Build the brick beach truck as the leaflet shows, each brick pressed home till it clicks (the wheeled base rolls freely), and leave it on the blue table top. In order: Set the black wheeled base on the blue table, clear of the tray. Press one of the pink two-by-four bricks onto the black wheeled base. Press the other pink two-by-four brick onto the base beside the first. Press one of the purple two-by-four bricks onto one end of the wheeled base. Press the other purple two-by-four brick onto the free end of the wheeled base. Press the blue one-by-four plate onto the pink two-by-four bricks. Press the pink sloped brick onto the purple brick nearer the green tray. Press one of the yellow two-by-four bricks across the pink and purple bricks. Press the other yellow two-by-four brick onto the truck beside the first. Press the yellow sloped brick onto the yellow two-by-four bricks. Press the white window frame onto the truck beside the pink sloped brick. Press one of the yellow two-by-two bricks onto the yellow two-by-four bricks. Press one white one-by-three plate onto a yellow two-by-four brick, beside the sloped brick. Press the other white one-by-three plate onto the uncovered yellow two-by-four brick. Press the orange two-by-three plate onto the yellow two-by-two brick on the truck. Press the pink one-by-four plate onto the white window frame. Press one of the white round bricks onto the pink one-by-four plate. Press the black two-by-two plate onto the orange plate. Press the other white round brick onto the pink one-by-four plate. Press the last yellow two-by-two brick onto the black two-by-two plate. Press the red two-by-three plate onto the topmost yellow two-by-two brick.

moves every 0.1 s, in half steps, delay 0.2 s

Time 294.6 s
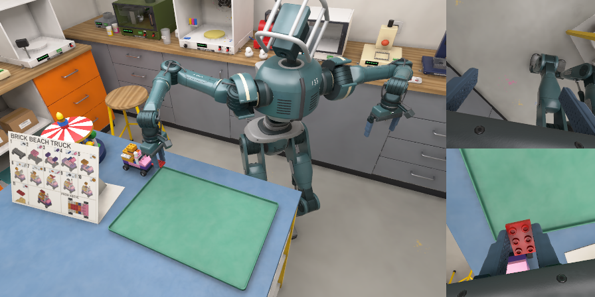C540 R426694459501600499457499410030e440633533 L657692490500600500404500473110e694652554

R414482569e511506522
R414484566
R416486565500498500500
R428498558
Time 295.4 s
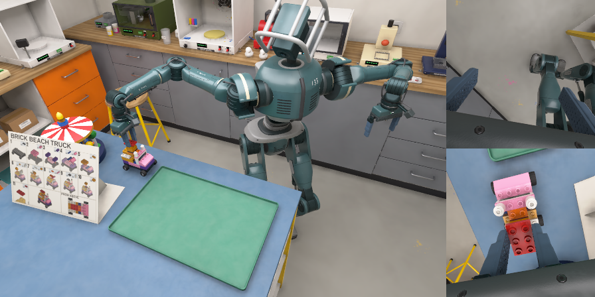C540 R392690487501600498458499409030e444634540 L657692490500600500404500473110e694652554

hold
R499506498
R498512497
R500514497
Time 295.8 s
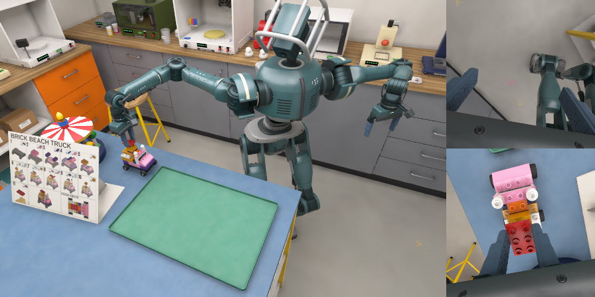C540 R392691487501600499458499409030e444634540 L657692490500600500404500473110e694652554

R502512499
R500510500
R500512500
R500514500
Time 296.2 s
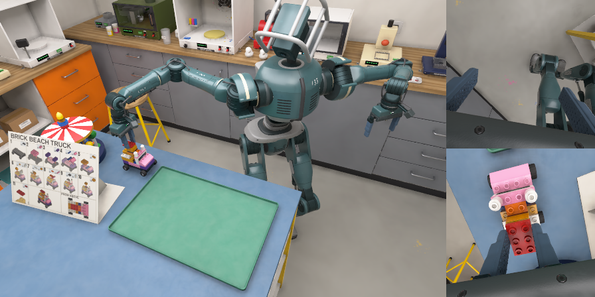C540 R392693486501600498458499409030e444634540 L657692490500600500404500473110e694652554

R500518500
R500522500500500497500
R500524500
R498528501
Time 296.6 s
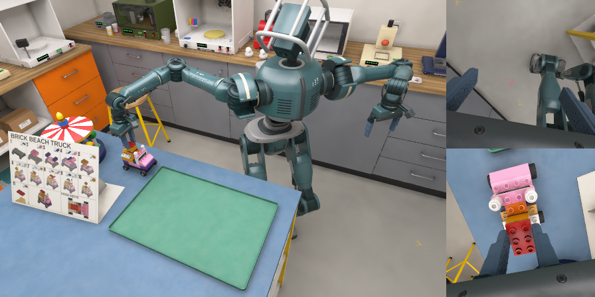C540 R392693486500600499458499409031e444634540 L658692491500600500404500473110e694652554

R498530501
hold
R500522500
Re500514503
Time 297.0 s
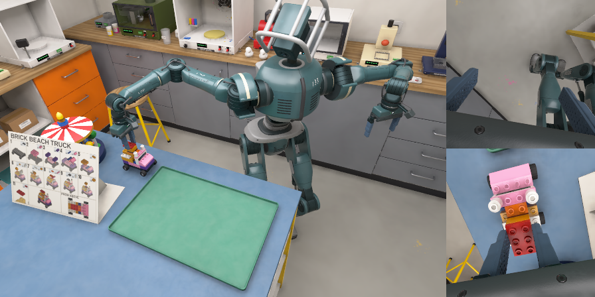C540 R392694486501600499458499409031e443635540 L658692491500600500404500473110e694652554

hold
hold
hold
R500514500
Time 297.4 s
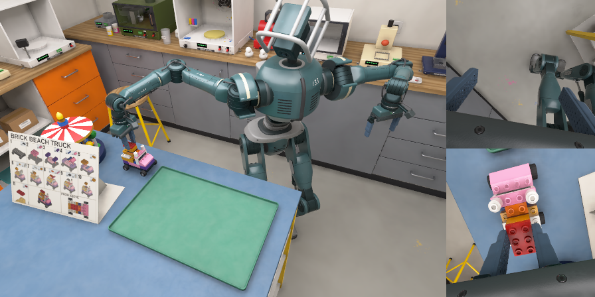C540 R392694486501600499458499409030e443636540 L658692491500600500404500473110e694652554

R500508500
R498504501
R500502500502500499510
hold
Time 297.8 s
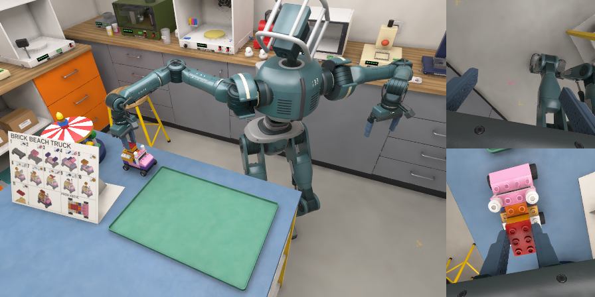C540 R392694486501600499458499409030e443636540 L658692491500600500404500473110e694652554

R500500500
hold
R500496500
R500478500
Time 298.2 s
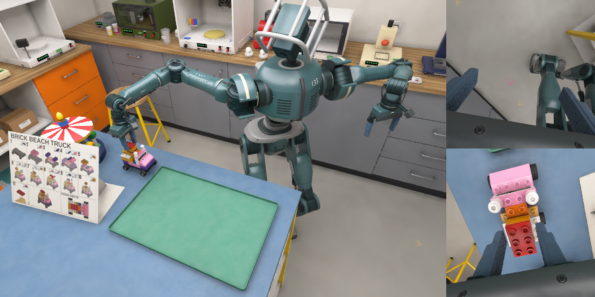C540 R392694486501600499458500409040e443635540 L657692490500600500404500473110e694652554

R500456500
R498434507
R492422516500500500519
R484420529501500502500
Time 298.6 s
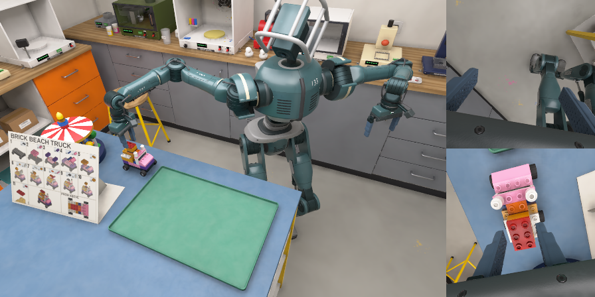C540 R392690486501600499458500409040e444634540 L657692490500600500404500473110e694652554

R480424537
R479438543501500502500e507482502
R479454543
R486474528
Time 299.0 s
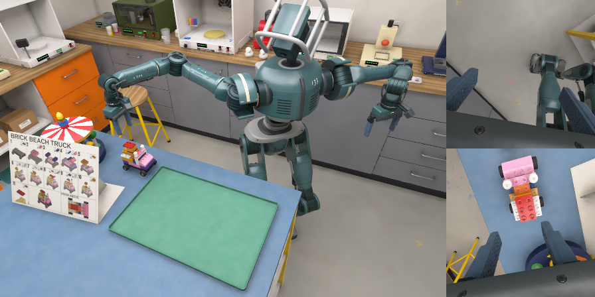C540 R389673492500600500458500409059e445627540 L657692490500600500404500473110e694652554

hold
hold
hold
hold
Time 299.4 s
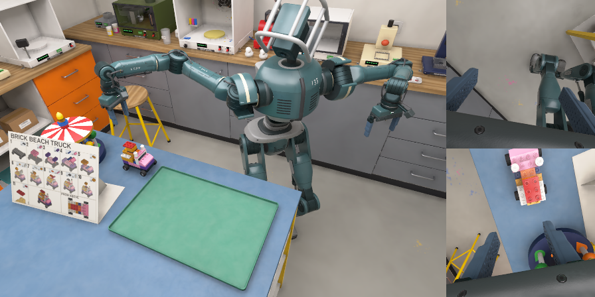C540 R386667498500600500458500409059e446625540 L657692491500600500404500473110e694652554

hold
hold
hold
hold
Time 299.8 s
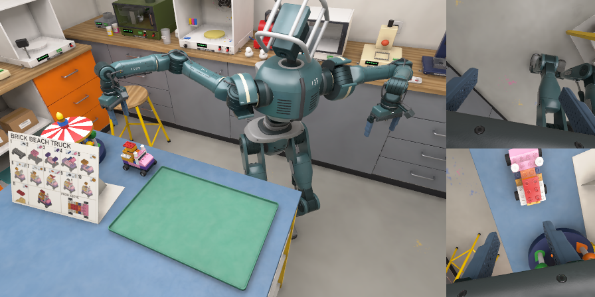C540 R386667498500600500458500409059e446625540 L657692490500600500404500473110e694652554

hold
hold
hold
hold
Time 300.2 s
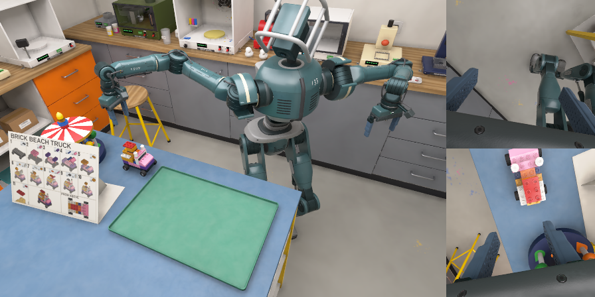C540 R386667497500600500458500409059e446625540 L657692490500600500404500473110e694652554

done
